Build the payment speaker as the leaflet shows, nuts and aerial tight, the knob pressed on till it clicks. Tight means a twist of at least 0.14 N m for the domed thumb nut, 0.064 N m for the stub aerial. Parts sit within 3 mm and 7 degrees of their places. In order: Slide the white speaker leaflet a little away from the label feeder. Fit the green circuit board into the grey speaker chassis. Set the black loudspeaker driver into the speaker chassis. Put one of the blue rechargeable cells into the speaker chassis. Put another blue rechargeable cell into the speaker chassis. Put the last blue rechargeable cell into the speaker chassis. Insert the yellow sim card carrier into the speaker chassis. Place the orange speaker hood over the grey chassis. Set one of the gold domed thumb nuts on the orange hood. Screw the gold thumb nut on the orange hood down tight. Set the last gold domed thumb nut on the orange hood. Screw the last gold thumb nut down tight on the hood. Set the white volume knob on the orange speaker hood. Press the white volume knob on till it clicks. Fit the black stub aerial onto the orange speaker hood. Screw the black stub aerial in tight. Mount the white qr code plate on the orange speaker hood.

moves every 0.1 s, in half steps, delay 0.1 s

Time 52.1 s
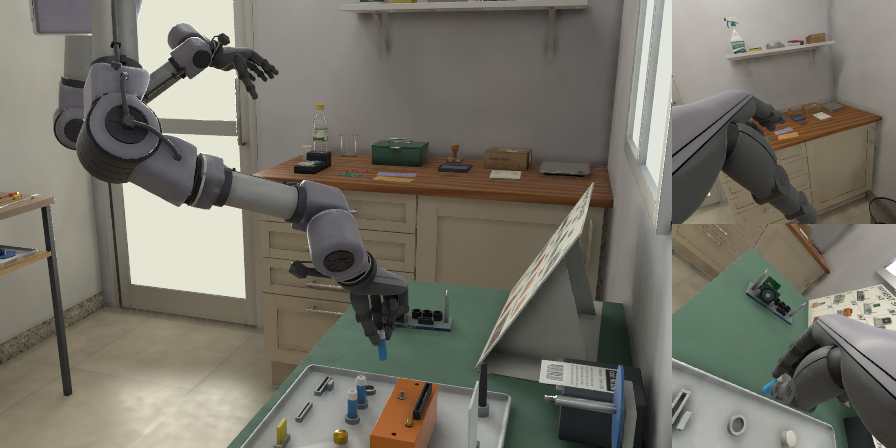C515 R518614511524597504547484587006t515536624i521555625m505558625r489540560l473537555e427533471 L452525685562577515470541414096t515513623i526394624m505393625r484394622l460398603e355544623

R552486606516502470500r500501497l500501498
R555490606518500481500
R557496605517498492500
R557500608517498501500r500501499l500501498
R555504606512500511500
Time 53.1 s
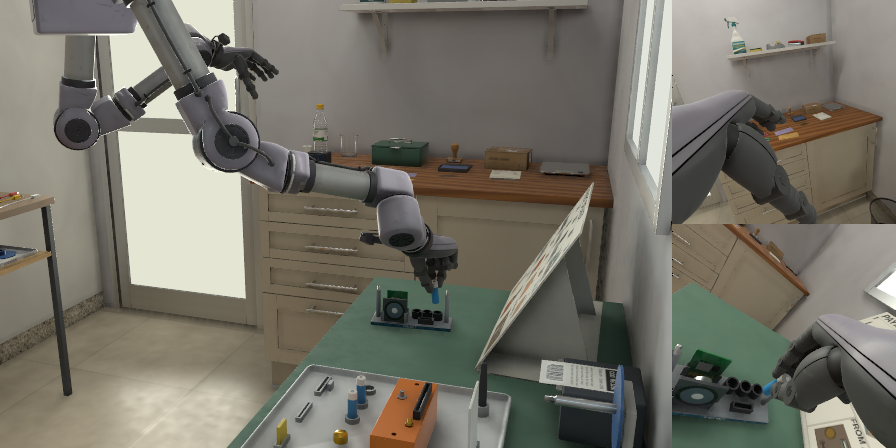C515 R547616566515597521553474581005t515536624i521555625m505558625r488542556l472539551e460536520 L452525685562577515470541414096t515513623i526394624m505393625r484394622l460398603e355544623

R501526504
R500508500
hold
hold
R501502499
R501508499503500497500
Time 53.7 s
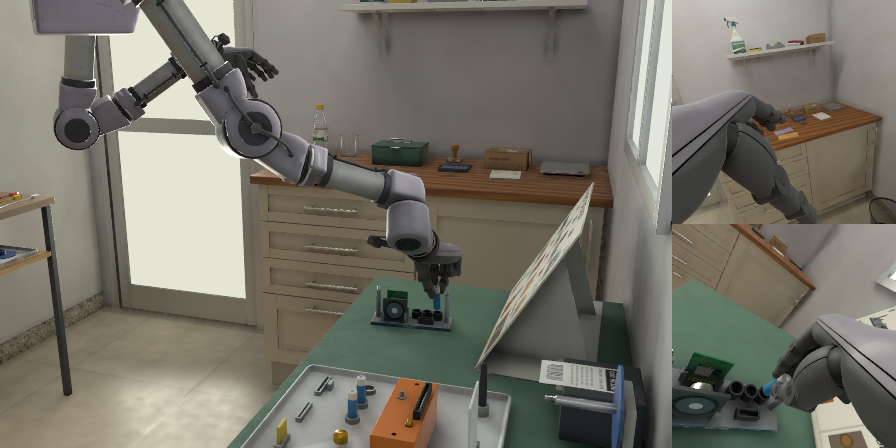C515 R547619567513597521553476581005t515536624i521555625m505558625r488542556l472539551e464534523 L452525685562577515470541414096t515513623i526394624m505393625r484394622l460398603e355544623

R501510499
R501510499
R500508500
R500504500499500501500
R500504503493500507500
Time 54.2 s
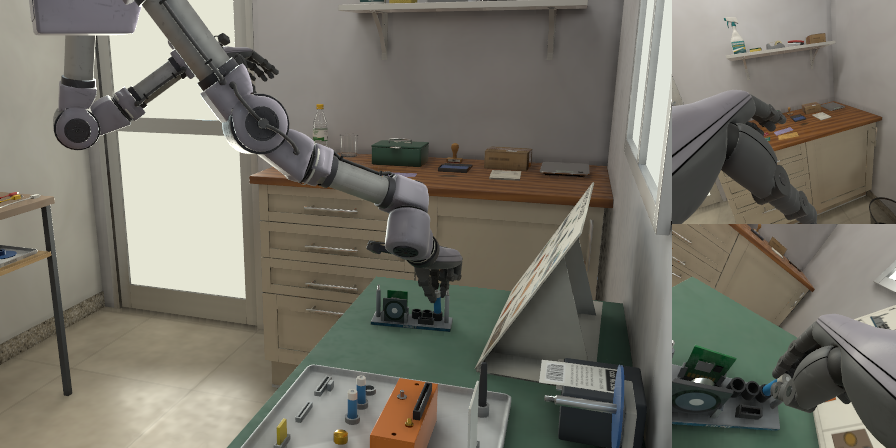C515 R547622567514597522553474581005t515536624i521555625m505558625r488542556l472539551e467532524 L452525685562577515470541414096t515513623i526394624m505393625r484394622l460398603e355544623

R505504509484500512500
R508506512479500513500
R509506510479500513500
R507506510481500512500
R505502506487500506500
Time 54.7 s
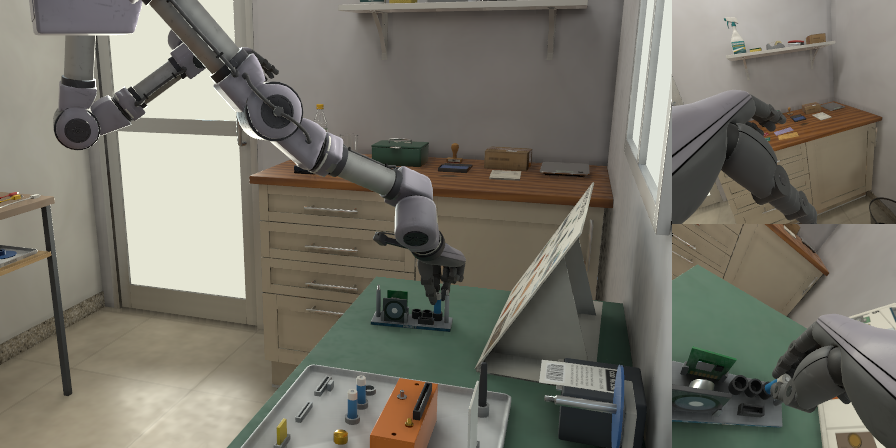C515 R548623569504600507555492583006t515536624i521555625m505558625r488542556l472539551e477523534 L452525684562577515470541414096t515513623i526394624m505393625r484394622l460398603e355544623

R500500503494500503500
hold
hold
hold
hold
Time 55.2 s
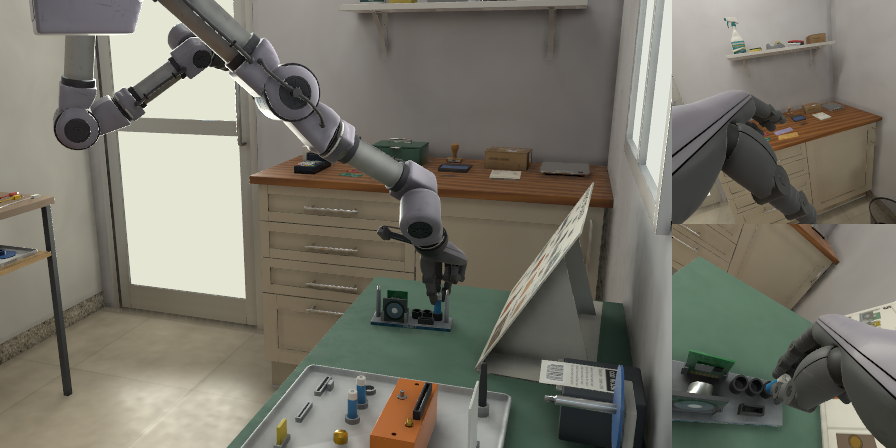C515 R548623569502600503555497584005t515536624i521555625m505558625r488542556l472539551e478521536 L452525685562577515470541414096t515513623i526394624m505393625r484394622l460398603e355544623

hold
Re481522493 L500502500
Re467540487 L500508500
Re465546488 L500512500e500512500
Re470544487 L500516500e500516500
Re474542489 L500518500e500518500
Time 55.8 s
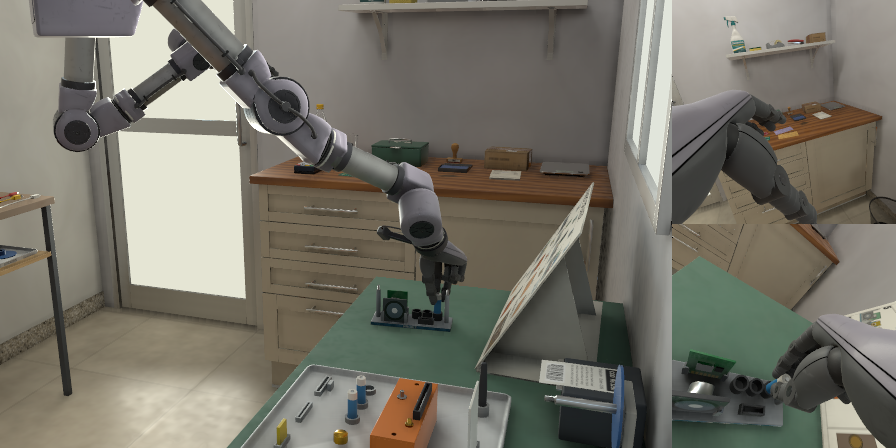C515 R548623569502600503555497584006t515536624i521555625m505558625r488542556l472539551e472529533 L452527685562577515470541414096t515513623i526394624m505393625r484394622l460398603e355546623

Re475540490 L500520500e500520500
Re479536492 L500518500e500520500
Re485530492 L500516500e500518500
Re488524495 L500514500e500516500
L500510500e500512500
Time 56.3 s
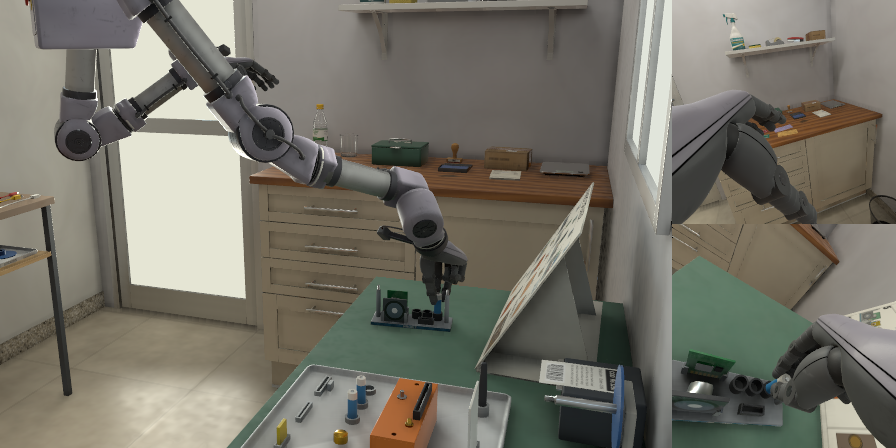C515 R548623569502600503555497584005t515536624i521555625m505558625r488542556l472539551e466539531 L452532685562577515470541414096t515513623i526394624m505393625r484394622l460398603e355551624

R500502500 L500508500e500508500
hold
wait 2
L500500500
R500504500
R500506500
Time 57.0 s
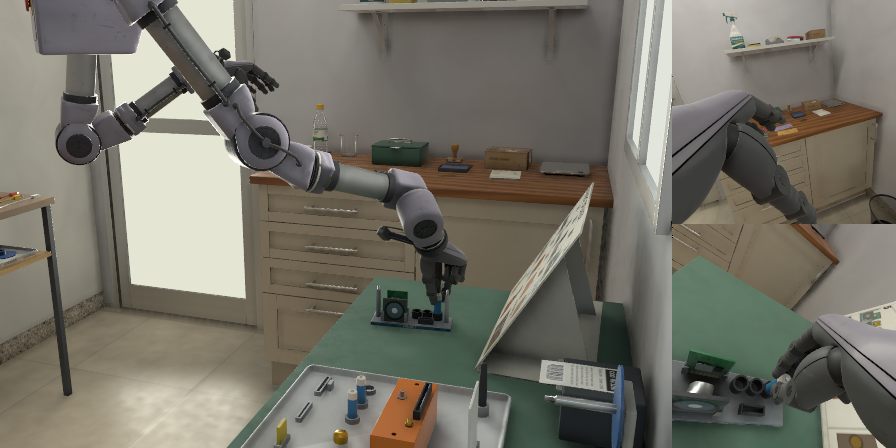C515 R548624569502600503555497584005t515536624i521555625m505558625r488542556l472539551e466540531 L452533685562577515470541414096t515513623i526394624m505393625r484394622l460398603e355552624

R500506500
R500506500
Rt502514495i500494498r500501499l500501500
hold
hold
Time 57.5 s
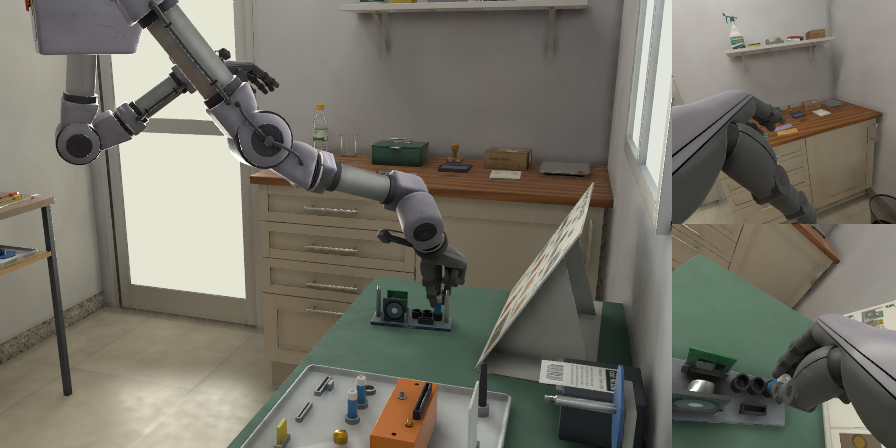C515 R548625569502600503555497584005t515536624i521555625m505558625r488543556l472540551e467539531 L452533685562577515470541414096t515513623i526394624m505393625r484394622l460398603e355552624

Rt501509498i500496499m500494498
Rt500502500i500499500m500499500
Rt500499500i500500499m500501500
R499502499i500501500
Rt500500499i500501500
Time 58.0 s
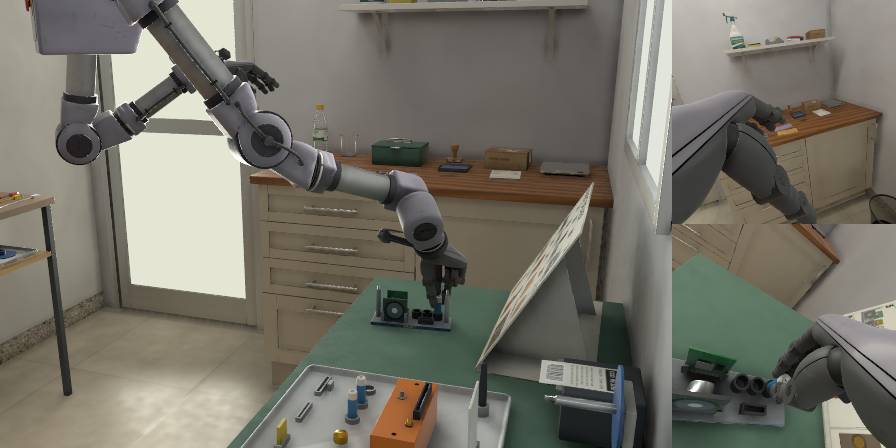C515 R548625569502600503555497584008t515534625i521556625m505560626r488543555l472540551e467539531 L452533685562577515470541414096t515513623i526394624m505393625r484394622l460398603e355552624

Rt500499499i500502500m500501499
Rt500496500i500504500m500504500
Rt500494500i501508500m500506500r500498504l500498503
Rt500496500r500499505l500499504
Rm500501500r500499506l500499504
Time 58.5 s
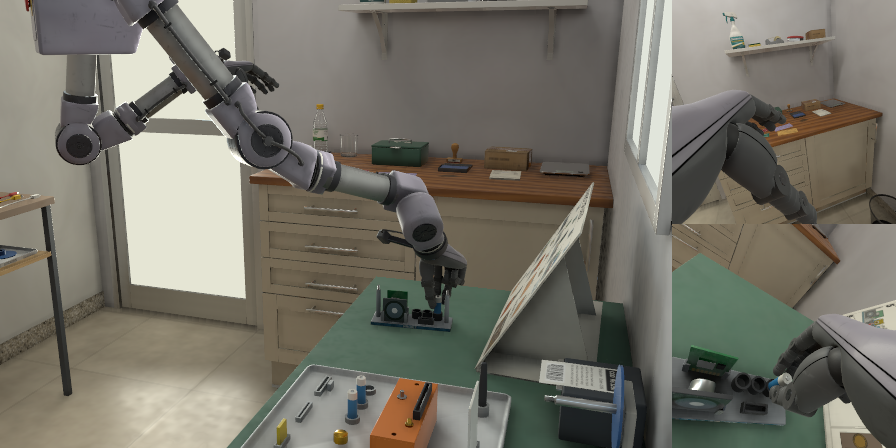C515 R548625569502600503555497584019t515530624i522562625m505565625r488542558l473539553e467539531 L452533685562577515470541414096t515513623i526394624m505393625r484394622l460398603e355552624

R500492500i500501500r500499506l500499505
R500466500t500500501r500499505
R495442491499498496500t500498501i500502500m500501500r500499504l500499503
R484432474498494489500
R469440450497488479500l500500501
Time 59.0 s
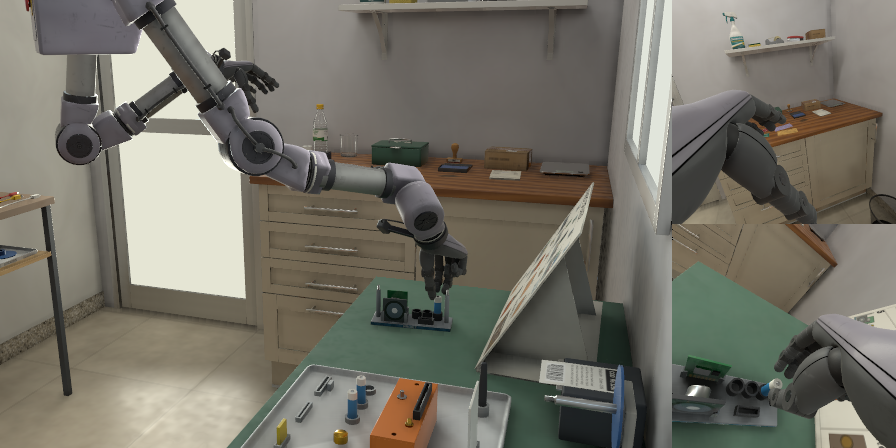C515 R548616568505600502554495584022t515528625i522565625m505565625r489540566l473538559e458545526 L452533685562577515470541414096t515513623i526394624m505393625r484394622l460398603e355552624

R449458422493480466500
R436472402491476460500
R431484393486474464500
R438488395483474472500
R436492393478474479500
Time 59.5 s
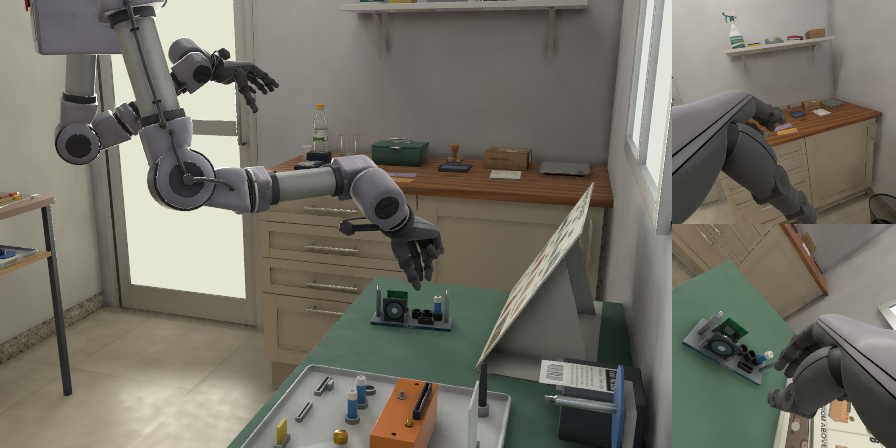C515 R534606544535594497534490594024t515527625i522566625m505566625r489540566l473538559e433551497 L452533685562577515470541414096t515513623i526394624m505393625r484394622l460398603e355552624

R436498393475474487500
R438500392475474496500
R442504394476476500500
R439508391477474502500
R438510392480472505500
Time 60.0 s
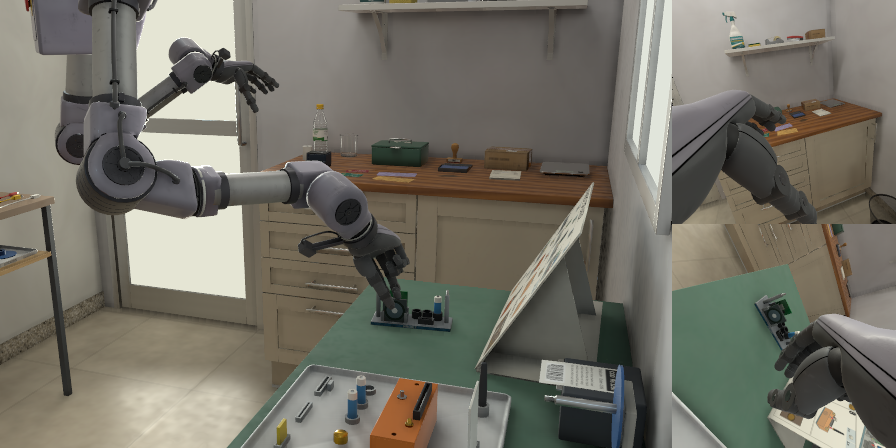C515 R518606515544589487510510599024t515527625i522566625m505566625r489540566l473538559e423538466 L452533685562577515470541414096t515513623i526394624m505393625r484394622l460398603e355552624

R442512396483474505500
R448514407486476505500
R457512426490482504500
R470508446494486503500
R489504475
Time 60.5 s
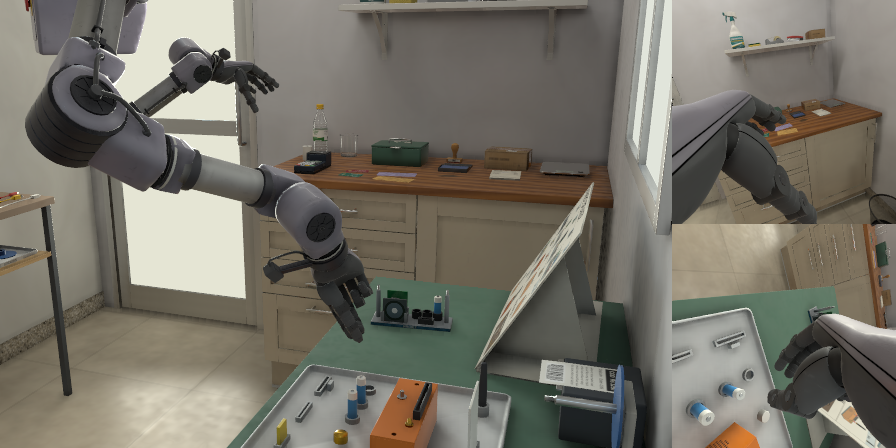C515 R504609490545588485488523597024t515527625i522566625m505566625r489540566l473538559e424518446 L452533684562577515470541414096t515513623i526394624m505393625r484394622l460398603e355552624

R497502494499498501500
hold
hold
R513516491507502526500
R525534483517502552500
